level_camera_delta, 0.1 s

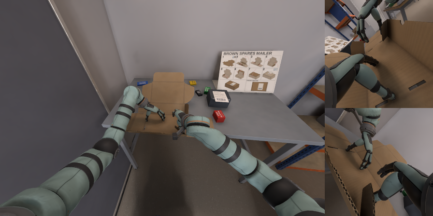R 56 434 378, -9 94 34, -25 -35 90, 59, tips 12 4 104, 18 76 105, 4 76 105. L -66 483 438, 4 99 -13, -100 4 0, 81, tips 13 10 103, 18 -89 104, 4 -91 105. Base. Head 14 31. Camera 496, -3 66 75, 100 5 0

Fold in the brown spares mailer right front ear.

R492493494499505500499t502501500i500500500m500500500 L499507499499500502492t500493501i500500501m501507502 B500500500
